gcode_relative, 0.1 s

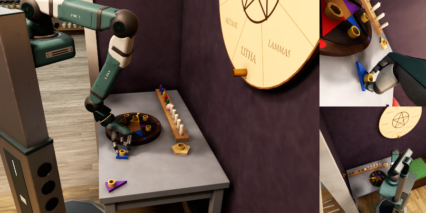R 176 -284 29, -26 -21 -94, 75 -66 -5, 12, tips 15 28 124, 15 65 125, 6 44 63. Base. Camera -519 -1061 782, 68 57 -46, 64 -77 1

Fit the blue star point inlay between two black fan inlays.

G91 G1 X0.5 Y0.7 Z-0.4 A-3.7 B2.8 C5.1 S0.0
